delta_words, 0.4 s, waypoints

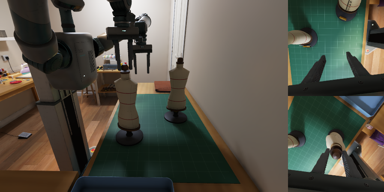R -90 135 647, -1 100 0, -92 -1 -38, 42. L -16 220 907, 1 100 -7, -99 0 -13, 68. Base. Camera 528, -1 40 92, 100 2 0

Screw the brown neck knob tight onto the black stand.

R left 1 up 2 away 1 ccw 61 L left 2 up 1 away 1 tipaway 0 B500500500
